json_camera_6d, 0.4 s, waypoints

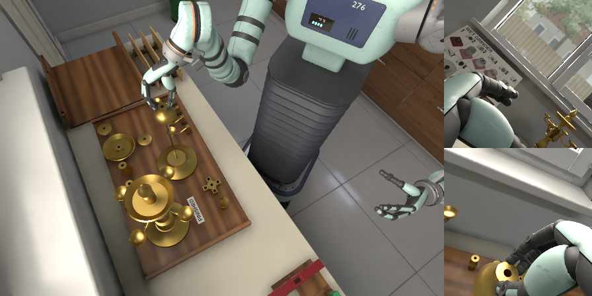R -146 -106 632, 2 75 66, -99 11 -8, 18, tips 14 23 104, 19 54 106, 4 53 105. L 383 100 619, -92 -38 9, 36 -76 54, 81, tips 13 10 103, 18 -89 104, 3 -89 105. Camera 829, 2 -49 -87
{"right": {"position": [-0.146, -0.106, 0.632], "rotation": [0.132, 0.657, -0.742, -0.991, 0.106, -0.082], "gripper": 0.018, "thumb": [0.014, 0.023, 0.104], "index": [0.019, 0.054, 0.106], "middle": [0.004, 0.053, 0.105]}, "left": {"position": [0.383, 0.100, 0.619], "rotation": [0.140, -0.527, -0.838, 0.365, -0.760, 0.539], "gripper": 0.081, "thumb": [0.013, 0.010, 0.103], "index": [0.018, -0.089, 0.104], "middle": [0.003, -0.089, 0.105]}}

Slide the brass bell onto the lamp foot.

{"right": {"position": [-0.148, -0.108, 0.635], "rotation": [0.120, 0.657, -0.745, -0.993, 0.095, -0.076], "gripper": 0.004, "thumb": [0.016, 0.039, 0.099], "index": [0.018, 0.042, 0.102], "middle": [0.004, 0.050, 0.104]}, "left": {"position": [0.382, 0.100, 0.619], "rotation": [0.140, -0.528, -0.837, 0.365, -0.759, 0.540], "gripper": 0.081, "thumb": [0.013, 0.010, 0.103], "index": [0.018, -0.089, 0.104], "middle": [0.003, -0.089, 0.105]}}
